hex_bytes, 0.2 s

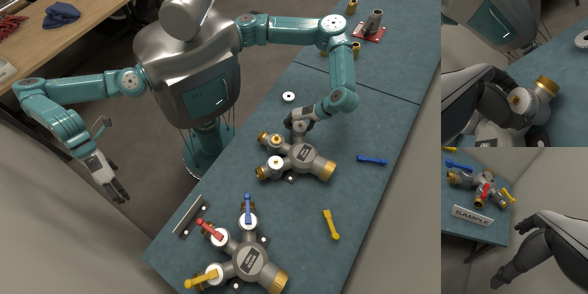R -393 636 261, 0 100 0, 48 0 -88, 96, tips 15 -12 123, 21 106 124, 4 106 125. L 213 785 522, 1 100 0, 96 -1 -28, 53, tips 14 -10 124, 23 -79 125, 6 -76 125. Base. Camera 878, -11 86 50, 99 12 0

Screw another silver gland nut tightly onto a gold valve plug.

8008008008008008000008008008008008008008008008008008008008057FA6806F47FD8318017FD7F08017FF7E2803800800800
